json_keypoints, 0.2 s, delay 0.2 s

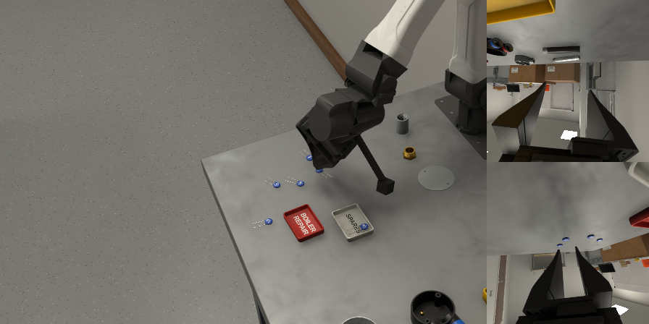R 373 -301 33, 40 -59 -70, 82 57 -1, 27. L 285 315 137, 82 -19 -55, 32 94 14, 75. Camera 685 635 960, -13 -73 -67, -94 30 -14
{"right": {"points": [324.3, -230.2, 116.9, 353.7, -313.9, 32.8, 391.9, -287.2, 32.5]}, "left": {"points": [187.2, 338.6, 202.9, 300.1, 360.0, 144.1, 270.0, 270.8, 130.7]}}

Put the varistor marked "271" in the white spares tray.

{"right": {"points": [327.7, -235.3, 104.7, 356.8, -319.0, 20.5, 395.3, -292.7, 20.5]}, "left": {"points": [187.3, 338.5, 202.9, 300.1, 359.9, 144.1, 270.0, 270.8, 130.6]}}
